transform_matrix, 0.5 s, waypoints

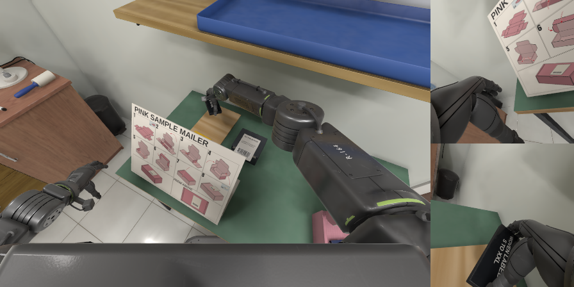R 702 18 895, 3 8 -100, 96 29 5, 81, tips 14 -21 97, 17 101 97, 3 100 99, -11 100 96, -23 91 84. L 328 382 906, 17 2 -99, -98 -8 -17, 81, tips 13 11 103, 18 -89 104, 3 -90 105, -10 -90 102, -23 -86 87. Base. Head 0 56. Camera 126 3 1437, 55 0 -83, 0 -100 0
right matrix: -0.288 0.957 0.027 0.702 0.955 0.285 0.078 0.018 0.067 0.048 -0.997 0.895; gripper: 0.081; thumb: 0.014 -0.021 0.097; index: 0.017 0.101 0.097; middle: 0.003 0.100 0.099; ring: -0.011 0.100 0.096; little: -0.023 0.091 0.084
left matrix: 0.086 -0.982 0.166 0.328 -0.996 -0.084 0.016 0.382 -0.002 -0.167 -0.986 0.906; gripper: 0.081; thumb: 0.013 0.011 0.103; index: 0.018 -0.089 0.104; middle: 0.003 -0.090 0.105; ring: -0.010 -0.090 0.102; little: -0.023 -0.086 0.087
base: 0.000 0.000 0.000
head: 0.001 0.980

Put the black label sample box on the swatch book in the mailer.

right matrix: -0.288 0.957 0.027 0.701 0.955 0.286 0.078 0.018 0.067 0.048 -0.997 0.895; thumb: 0.010 -0.019 0.098; index: 0.017 0.093 0.101; middle: 0.004 0.095 0.101; ring: -0.010 0.095 0.098
left matrix: 0.086 -0.982 0.167 0.328 -0.996 -0.084 0.016 0.382 -0.002 -0.168 -0.986 0.906; little: -0.023 -0.088 0.086
base: -0.133 -0.056 -0.082
